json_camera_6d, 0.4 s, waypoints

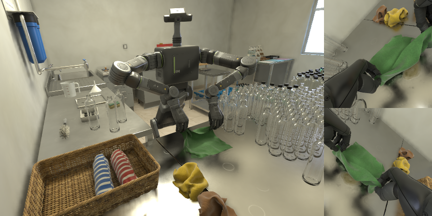R 118 124 1020, 1 84 54, 51 46 -73, 0, tips 15 47 122, 19 57 126, 4 54 124, -13 50 122, -27 52 109. L 311 118 1082, -3 86 51, -21 -50 84, 0, tips 16 -49 120, 22 -60 126, 4 -56 124, -13 -54 122, -28 -55 109. Base. Camera 604, -4 -92 -38
{"right": {"position": [0.118, 0.124, 1.020], "rotation": [0.858, -0.280, 0.430, 0.513, 0.457, -0.727], "gripper": 0.000, "thumb": [0.015, 0.047, 0.122], "index": [0.019, 0.057, 0.126], "middle": [0.004, 0.054, 0.124], "ring": [-0.013, 0.050, 0.122], "little": [-0.027, 0.052, 0.109]}, "left": {"position": [0.311, 0.118, 1.082], "rotation": [-0.977, 0.079, -0.200, -0.212, -0.501, 0.839], "gripper": 0.000, "thumb": [0.016, -0.049, 0.120], "index": [0.022, -0.060, 0.126], "middle": [0.004, -0.056, 0.124], "ring": [-0.013, -0.054, 0.122], "little": [-0.028, -0.055, 0.109]}, "base": [0.000, 0.000, 0.000]}

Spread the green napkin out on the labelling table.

{"right": {"position": [0.128, 0.139, 0.983], "rotation": [0.859, -0.273, 0.433, 0.512, 0.460, -0.725], "gripper": 0.000, "thumb": [0.019, 0.068, 0.110], "index": [0.020, 0.039, 0.118], "middle": [0.005, 0.048, 0.121], "ring": [-0.013, 0.051, 0.122], "little": [-0.027, 0.052, 0.109]}, "left": {"position": [0.326, 0.125, 1.063], "rotation": [-0.976, 0.074, -0.204, -0.213, -0.520, 0.827], "gripper": 0.000, "thumb": [0.019, -0.067, 0.110], "index": [0.020, -0.042, 0.118], "middle": [0.004, -0.052, 0.122], "ring": [-0.013, -0.055, 0.122], "little": [-0.028, -0.056, 0.109]}, "base": [0.000, 0.000, -0.001]}
